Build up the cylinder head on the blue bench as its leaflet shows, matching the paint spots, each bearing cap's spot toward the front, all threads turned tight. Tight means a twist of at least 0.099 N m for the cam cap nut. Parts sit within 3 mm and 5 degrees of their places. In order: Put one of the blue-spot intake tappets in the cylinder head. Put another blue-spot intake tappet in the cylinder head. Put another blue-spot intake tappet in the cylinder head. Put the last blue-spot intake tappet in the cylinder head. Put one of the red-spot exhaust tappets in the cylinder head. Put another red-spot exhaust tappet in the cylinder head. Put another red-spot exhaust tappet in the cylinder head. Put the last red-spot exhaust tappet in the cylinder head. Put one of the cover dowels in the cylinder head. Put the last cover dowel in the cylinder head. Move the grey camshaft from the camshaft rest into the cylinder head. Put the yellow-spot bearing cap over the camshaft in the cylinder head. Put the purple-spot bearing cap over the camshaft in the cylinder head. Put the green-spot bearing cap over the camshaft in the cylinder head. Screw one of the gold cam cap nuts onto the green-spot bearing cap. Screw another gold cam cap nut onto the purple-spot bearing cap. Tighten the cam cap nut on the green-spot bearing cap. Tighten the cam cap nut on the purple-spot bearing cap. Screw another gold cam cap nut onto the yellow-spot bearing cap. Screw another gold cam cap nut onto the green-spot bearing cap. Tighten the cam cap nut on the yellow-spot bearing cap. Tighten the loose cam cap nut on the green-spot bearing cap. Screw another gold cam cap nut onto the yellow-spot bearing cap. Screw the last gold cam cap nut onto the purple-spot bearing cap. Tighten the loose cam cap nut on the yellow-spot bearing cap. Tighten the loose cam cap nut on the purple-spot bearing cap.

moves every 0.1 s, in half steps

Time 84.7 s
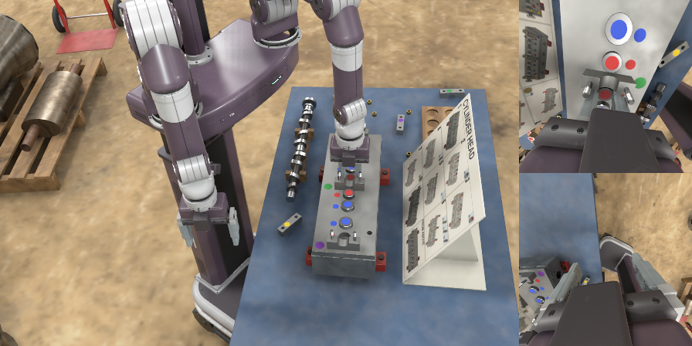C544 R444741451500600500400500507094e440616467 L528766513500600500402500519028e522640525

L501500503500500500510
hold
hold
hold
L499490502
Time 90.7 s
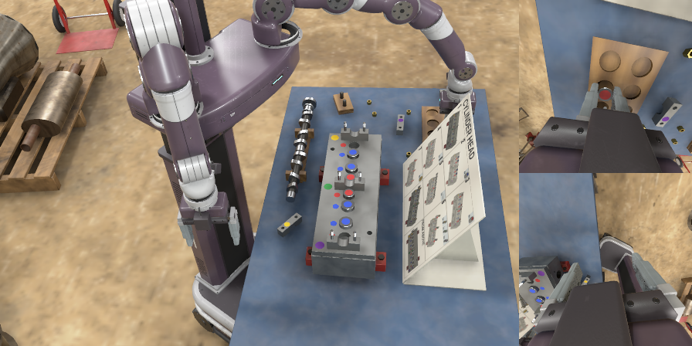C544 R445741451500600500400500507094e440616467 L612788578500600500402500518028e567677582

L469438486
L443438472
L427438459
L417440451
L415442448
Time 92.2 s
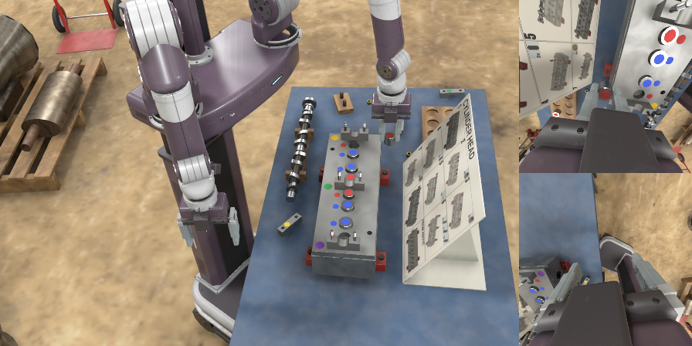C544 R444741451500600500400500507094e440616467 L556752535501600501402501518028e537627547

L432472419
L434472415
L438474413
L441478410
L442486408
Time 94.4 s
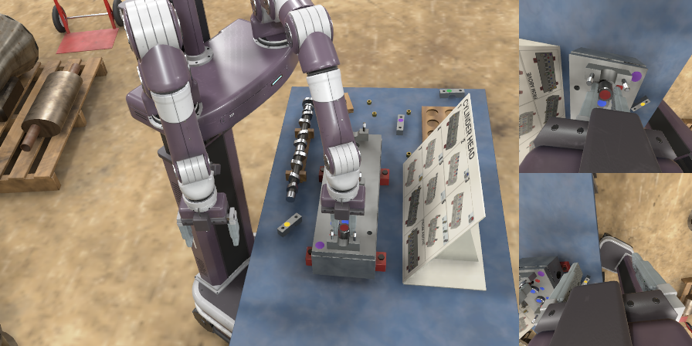C544 R444741451500600500400500507094e440616467 L518760466500600500402500518028e507651513

hold
hold
hold
L500498504
L502498505
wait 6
L499500502
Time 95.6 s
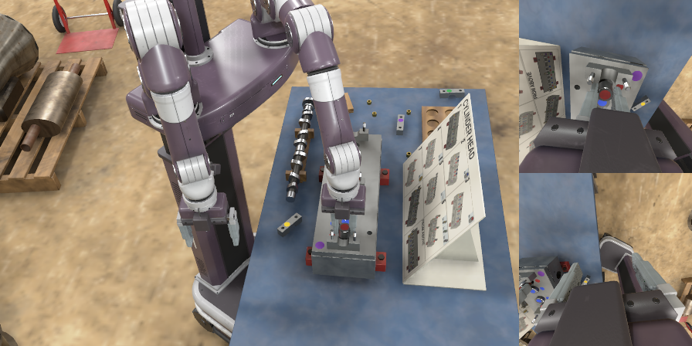C544 R444741451500600500400500507094e440616467 L518760467500600500402500518028e507651513

L498504499
L498506499
L499508502
L501510503
L501510503
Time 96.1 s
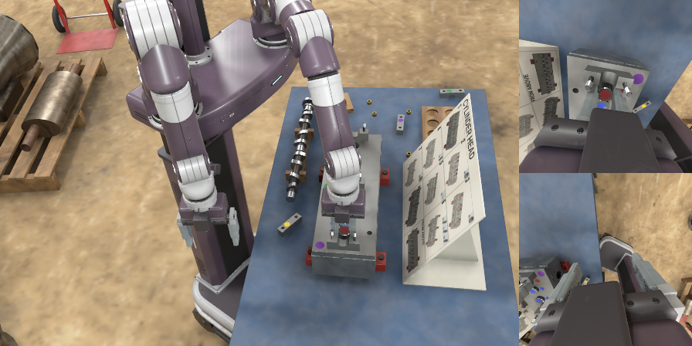C544 R444741451500600500400500507094e440616467 L518763466500600500402500518028e507653512

L499508502
L499508502
L499508502
L499508502
L499508502
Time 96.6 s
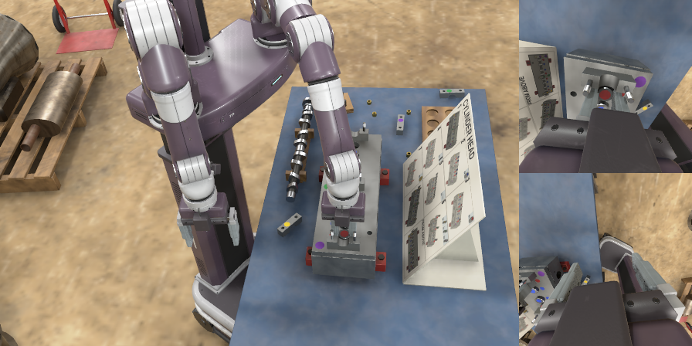C544 R444741451500600500400500507094e440616467 L518766466500600500402500518028e507656512

hold
hold
L499500502500500500510
hold
hold
hold
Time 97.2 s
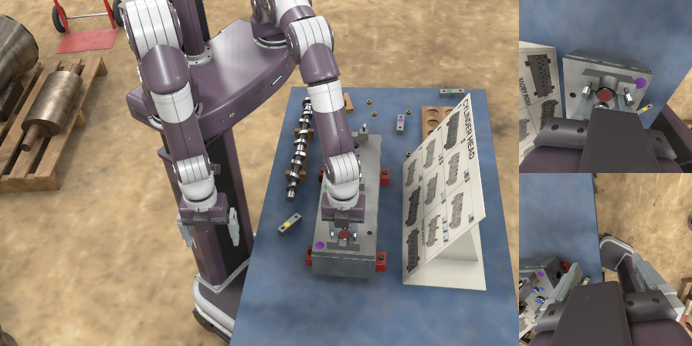C544 R444742451500600500400500507094e440616467 L518767466500600500402500518038e507656511

L500490504
L502466505
L505448512
L514448530
L525456554
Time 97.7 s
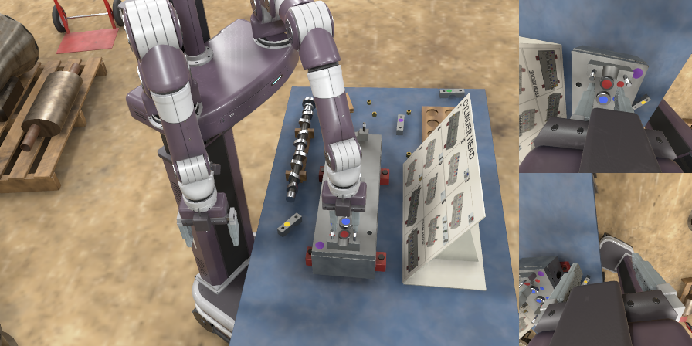C544 R444742451500600500400500507094e440616467 L520758469500600500402500518038e508647514

L537466579
L548474593
L554476599
L554476599
L555480597
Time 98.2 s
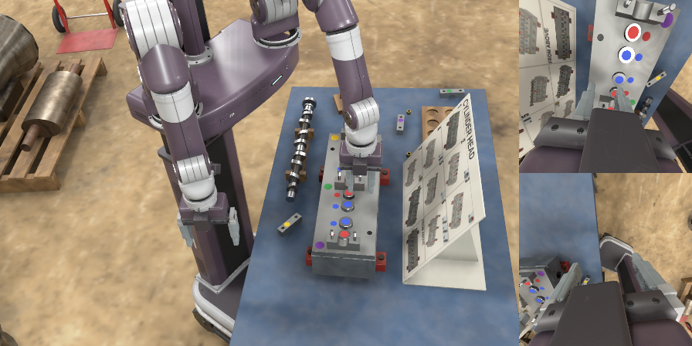C544 R444741451500600500400500507094e440616467 L533750492500600499402500518038e517632526

L557486598
L558496596
L560506595
L561514594
L561518594
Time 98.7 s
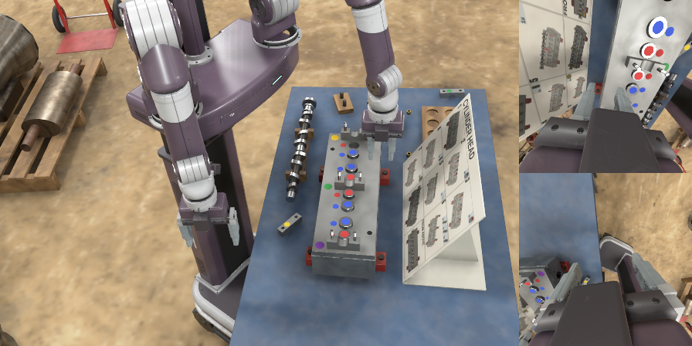C544 R444741451500600500400500507094e440616467 L549750517500600499402500518038e531628539

L564520593
L565520591
L566520589
L568520588
L568520588
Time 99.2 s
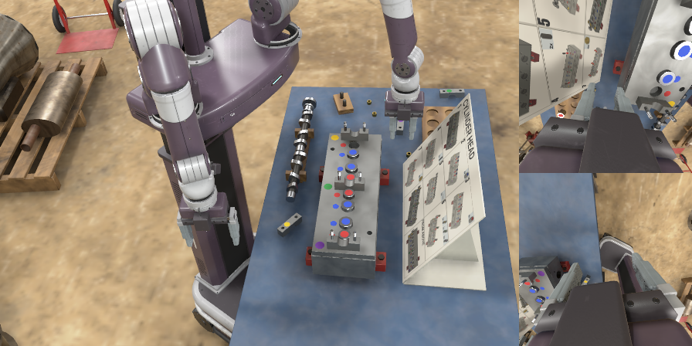C544 R444741451500600500400500507094e440616467 L567756542499600499402500518038e546633555

L570520585
L570524585
L570532582
L570538578
L569544575
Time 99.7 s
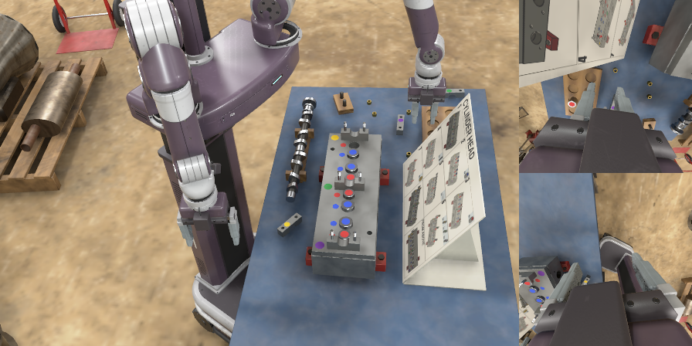C544 R445741451500600500400500507094e440616467 L587764564499600499402500518038e558643571

L571546576
L572546574
L572546572
Re499500502 L569544571e528572545
L562542562
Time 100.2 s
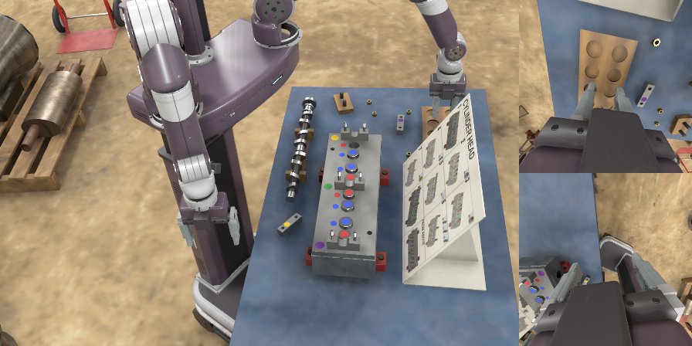C544 R445741452500600500400500507094e440616467 L606777583499600499402499518038e566662585

L551538550
L534530534
L517520518
L507510508
hold
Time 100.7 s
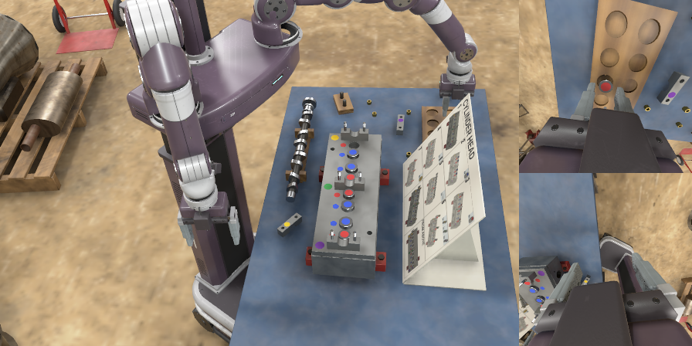C544 R445741452500600500400500507094e440616468 L614784592500600499402500518038e567675590

L498498499
hold
hold
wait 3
L496498498
hold
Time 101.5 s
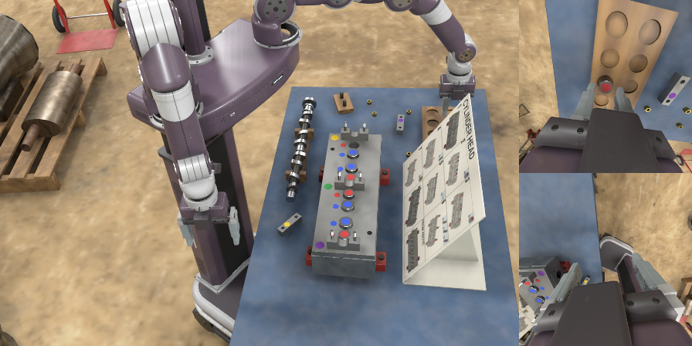C544 R445741451500600500400500507094e440616467 L614784591500600500402500518038e567675590

L498496499
hold
hold
L497510501
L497520501
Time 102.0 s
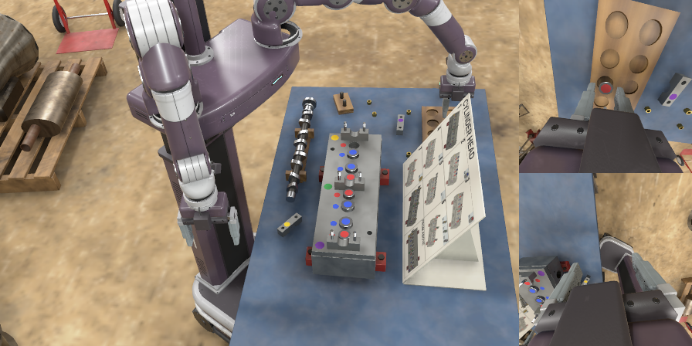C544 R445741451500600500400500507094e440616467 L614786591500600500402500518038e567676590

L497520501
L497516501
L497512501
L497508501
L497504501
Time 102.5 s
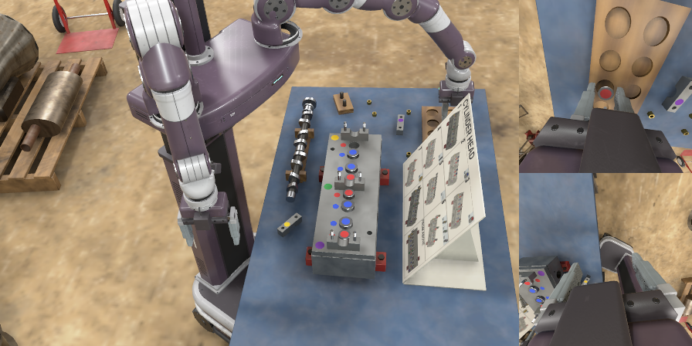C544 R445741451500600500400500507094e440616467 L614790591500600500402500518038e567681590

hold
L498498499
L498498499500500500479
hold
hold
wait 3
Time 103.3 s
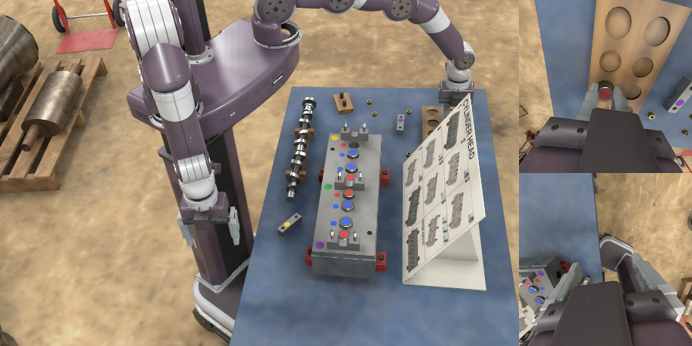C544 R445741451500600500400500507094e440616467 L614790591500600500402500518028e567681590

L496474500
L492452498
L474440486
L452438475
L435438465
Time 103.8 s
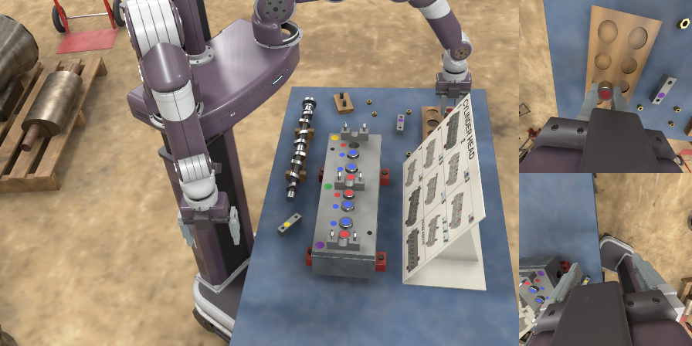C544 R445741452500600500400500507094e440616467 L609779588501600500402501518028e567665588

L424442460
L419444457
L417446456
L416448458
L416452458
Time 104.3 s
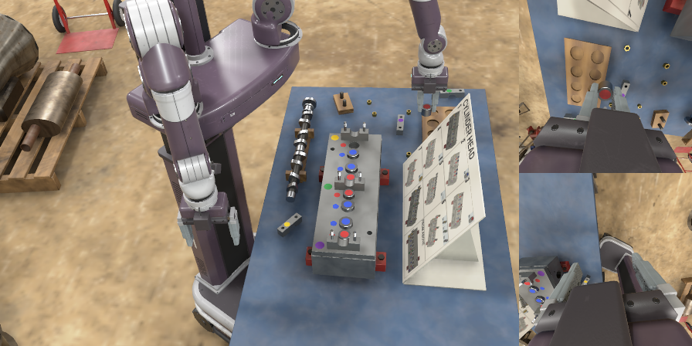C544 R445741451500600500400500507094e440616467 L588764577501600500402501518028e560642580

L415454455499502502500
L415454455
L415456455
L415458455
L413460454
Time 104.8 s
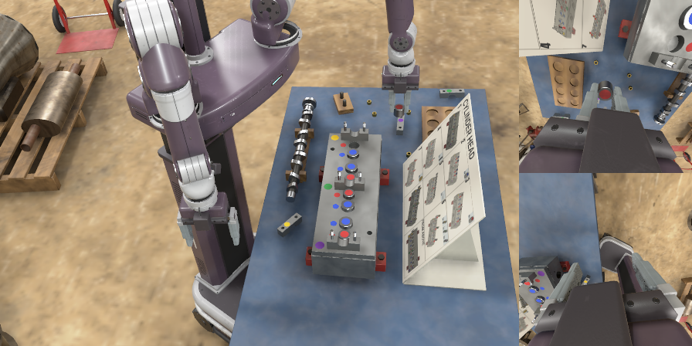C544 R445741451500600500400500507094e440616467 L566752564501600500402501518028e548626569

L413460454
L413464456
L413468454
L417482456
L426498461
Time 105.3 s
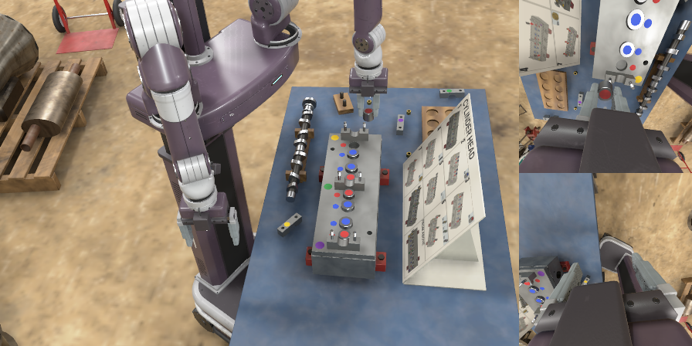C544 R444741451500600500400500507094e440616467 L543743551501600500402501519028e533617558

L444520473
L466538484
L484554492
L496562498
L500552500
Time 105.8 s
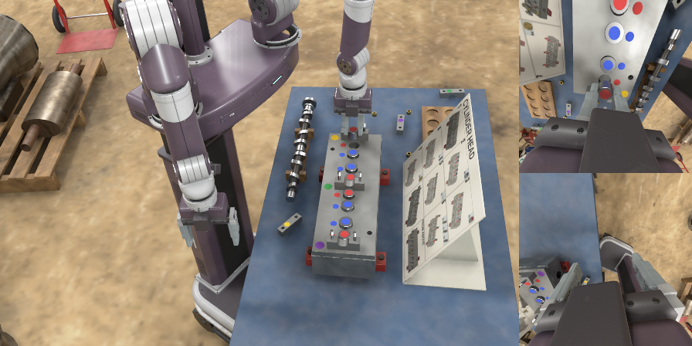C544 R444741451500600500400500507094e440616467 L534755546500600501402500519028e534628547

L499534502
L498516504
hold
hold
hold
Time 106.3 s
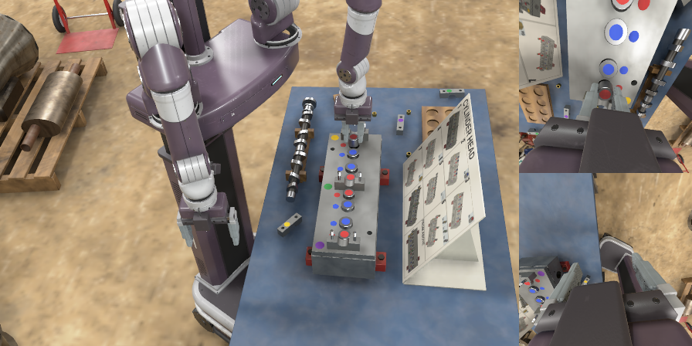C544 R444741451500600500400500507094e440616467 L534760546500600500402500519028e536633545

hold
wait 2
L501500503
hold
hold
Le517500489
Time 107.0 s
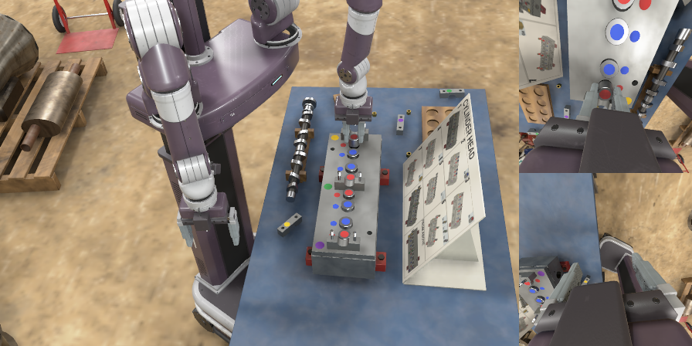C544 R444741451500600500400500507094e440616467 L534760547500600500402500519028e536633545

hold
Le513502493
hold
L498498504
hold
hold
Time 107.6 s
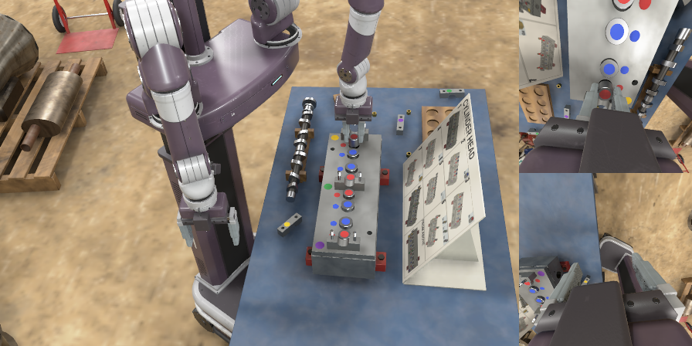C544 R444741451500600500400500507094e440616467 L534760547500600500402500519028e537633544

hold
L500502504
L500504504
L500506504
L498508504
L499510502
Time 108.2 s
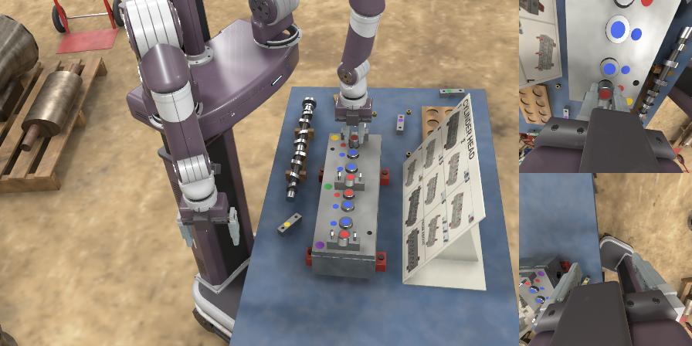C544 R444741451500600500400500507094e440616467 L534762547500600500402500519028e538635544

L499510502
L499510502
L499510502
L499510502
L499508502
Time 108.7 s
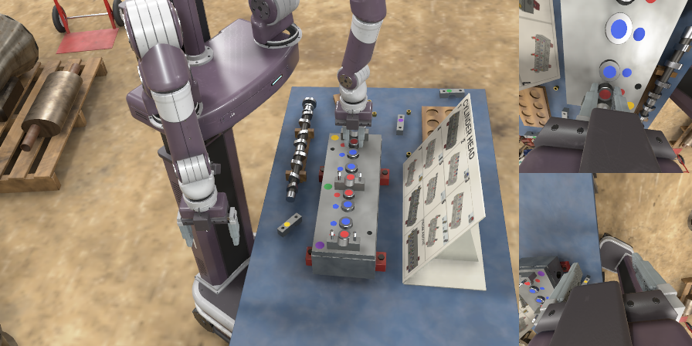C544 R444741451500600500400500507094e440616467 L534765547500600500402500519028e539638543

L499504502
hold
hold
L499500502499500502510
hold
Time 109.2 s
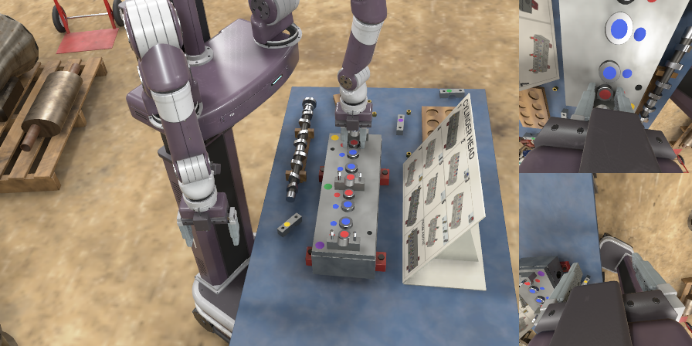C544 R444741451500600500400500507094e440616467 L534766547500600500402500519038e540639543

L499500502500500500500
hold
L499488502
L499464502
L501442503
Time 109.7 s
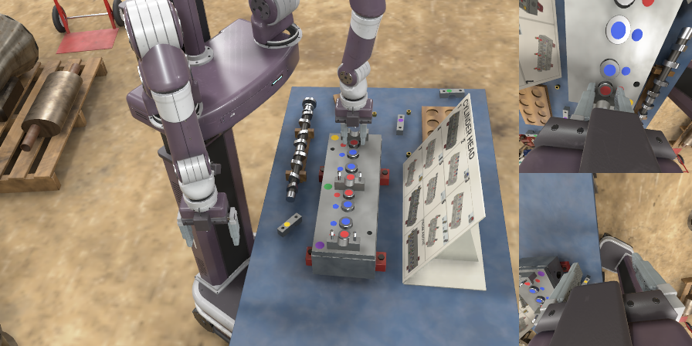C544 R445741451500600500400500507094e440616467 L535763547500600500402500519038e538635544

L500428504
L508432511500500500490
L527450526
L547472543502498501500
L565492562502496501500
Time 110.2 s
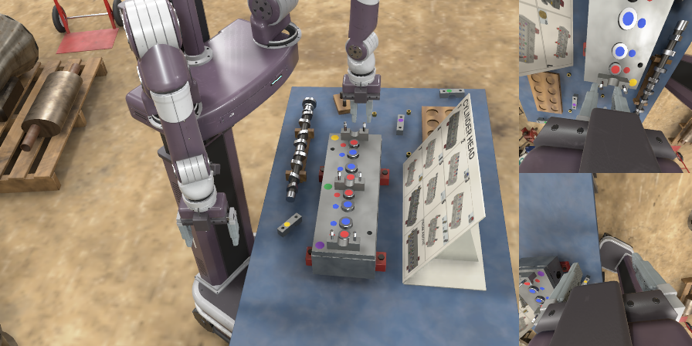C544 R444741451500600500400500507094e440616467 L542748554500600500402500518028e536621556

L572506574500494500500
L568520581500492500500
L558528587500490500500
L547532591500490500500
L536534594500488500500
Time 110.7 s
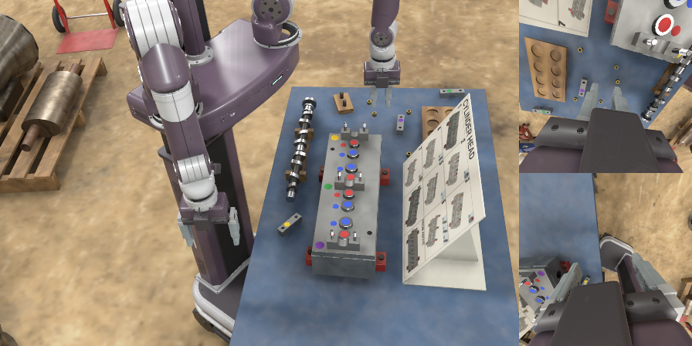C544 R445741451500600500400500507094e440616467 L557755577499600499400499510028e551627576

Re499500502 L524536596501486498500e526538587
L509538598501486498500e517538588
L491540597501488498500e509542589
L473544594501488498500
L459546589503490499500
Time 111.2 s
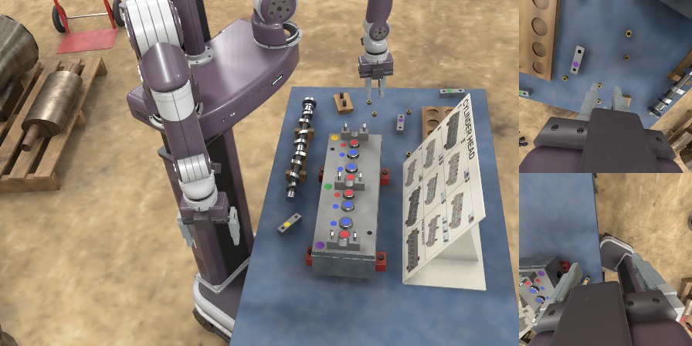C544 R445741451500600500400500507094e440616468 L556767603500600499400500498028e555638602

L449546584503490499500
L441544577503492499500
L436542570503494499500
L439540560
L448534547502498501500
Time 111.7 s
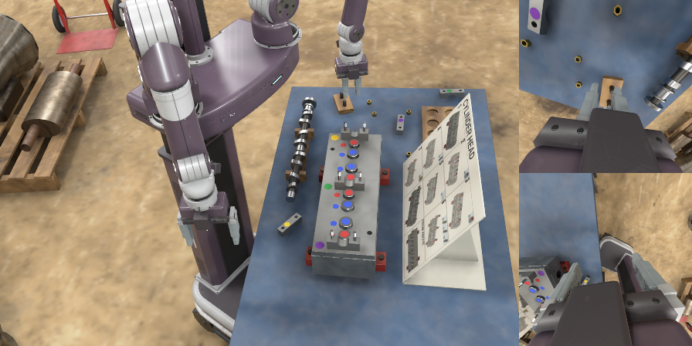C544 R445741452500600500400500507094e440616468 L540779623500600499400500493028e548651627

L463526532
L475518516
L490510506
hold
hold
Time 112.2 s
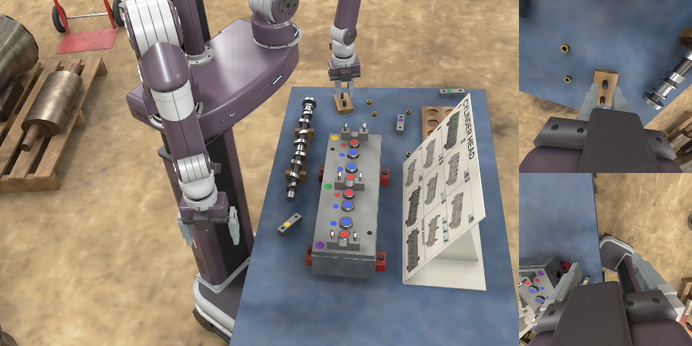C544 R445741452500600500400500507094e440616468 L536783626499600500400499492028e544656633

hold
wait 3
L496498498
hold
hold
L500508500
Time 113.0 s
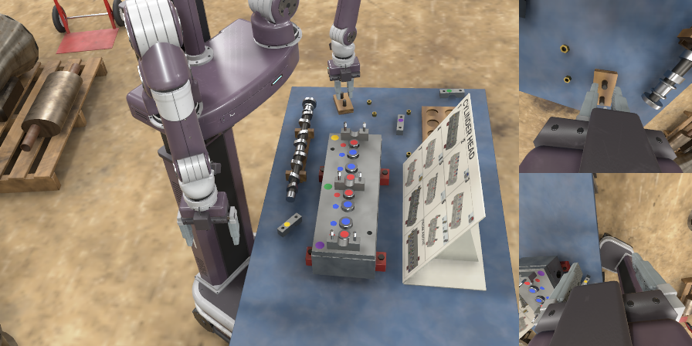C544 R445741452500600500400500507094e440616468 L536783626499600500400499492028e544656633

L499520502
L499526502
L500526500
L500518500
L498510499
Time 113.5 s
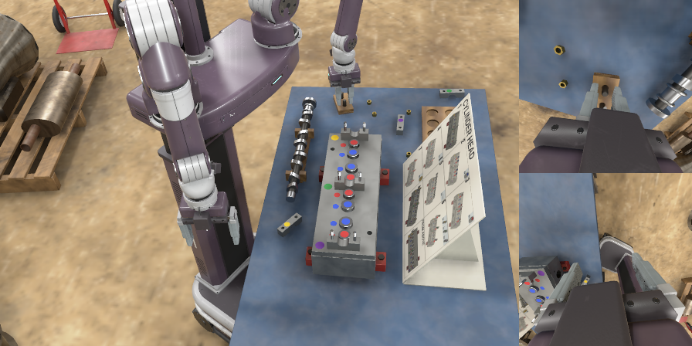C544 R445741452500600500400500507094e440616468 L536789626499600500400499492028e545662633

L498504499
hold
hold
L498500499500500500472
hold
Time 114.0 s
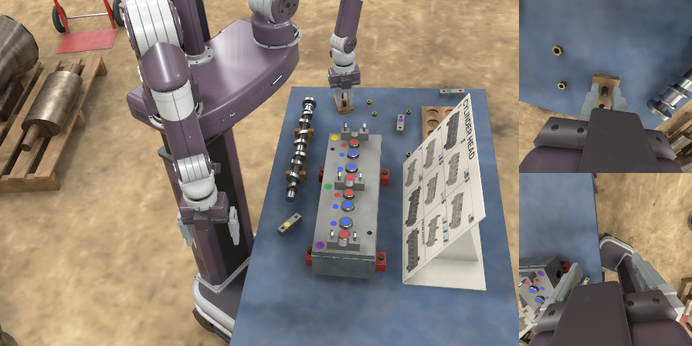C544 R445741452500600500400500507094e440616468 L536790626499600500400499492012e545663633

hold
hold
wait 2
L498474499
L501452498
L508448489
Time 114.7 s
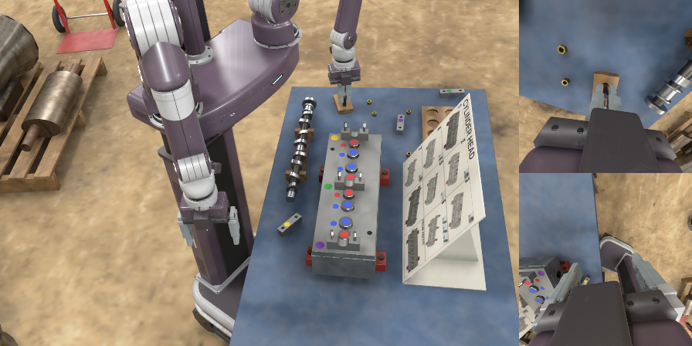C544 R445741452500600500400500507094e440616468 L536785626500600500400500492011e544658633

L521454473
L541464449
L557474431
L563478420
L560478417
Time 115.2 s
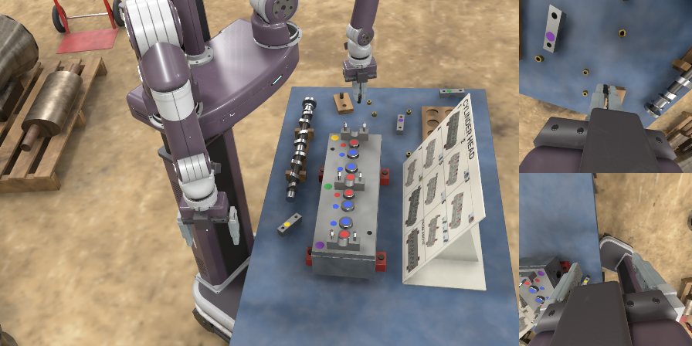C544 R445741452500600500400500507094e440616468 L548776611499600501400499492011e554648613

L555478414
L553478413
L550478411
L546478409
L543478407
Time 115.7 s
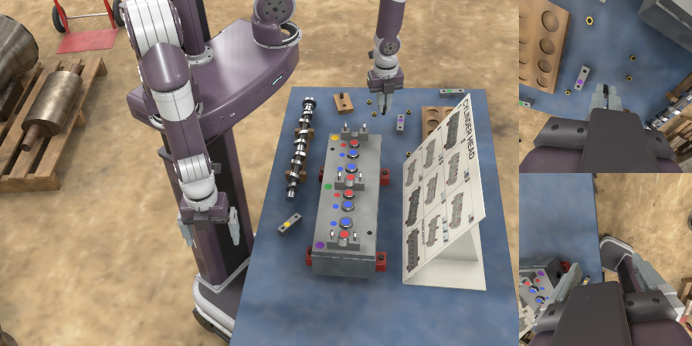C544 R445741451500600500400500507094e440616468 L563770586499600500400499492011e558642587

L535478405
L528480404
L523480401
L519480397
L513480394
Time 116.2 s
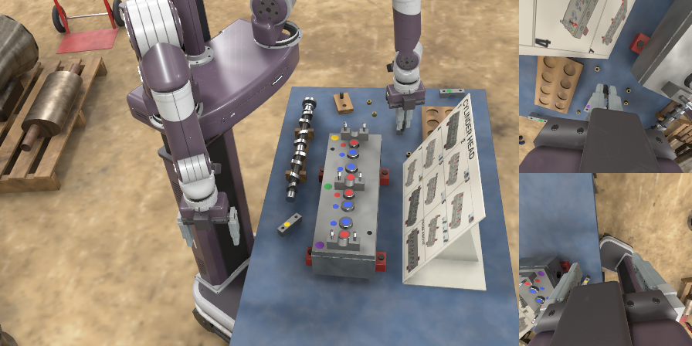C544 R445741451500600500400500507094e440616468 L571764559500600500400500492011e555639565

L504482394
L497482394498500499500
L489484397
L483486396
L476486397
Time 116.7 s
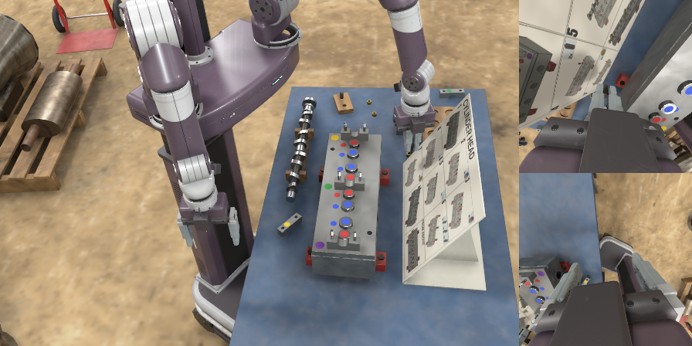C544 R445741451500600500400500507094e440616468 L571761533500600500400500492011e547638546

L469486400
L461490402
L457490402
L451490404
L447492408
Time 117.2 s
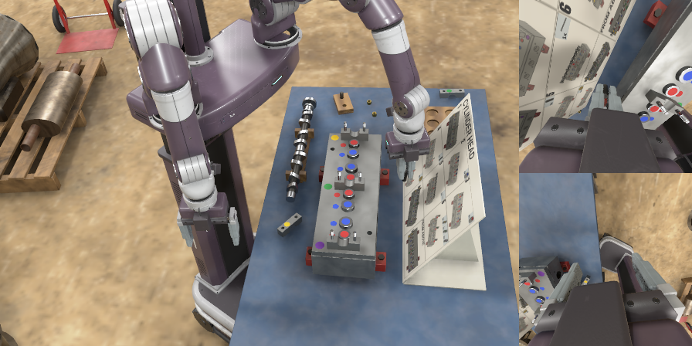C544 R444741451500600500400500507094e440616468 L560758502500600500400500492011e535640531

L443492411
L440494413
L436494416
L434496420
L438498429
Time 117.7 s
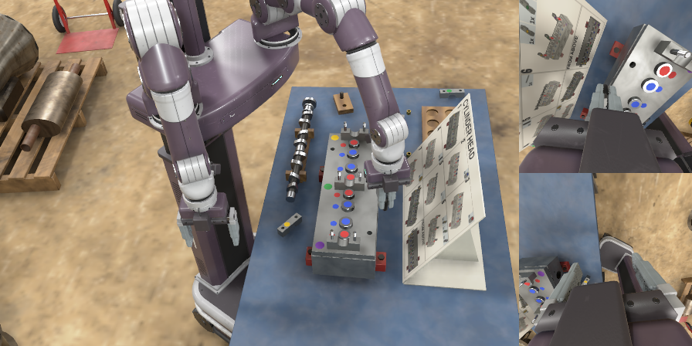C544 R444741451500600500400500507094e440616468 L543756478500600500400500492011e522645520

L445500441
L461504459
L476508476
L490506490
hold
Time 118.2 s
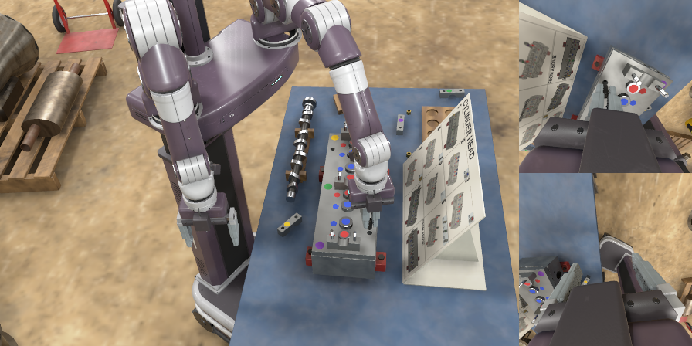C544 R444741451500600500400500507094e440616468 L533758468500600500400500492011e516651515

hold
hold
hold
hold
L500498504
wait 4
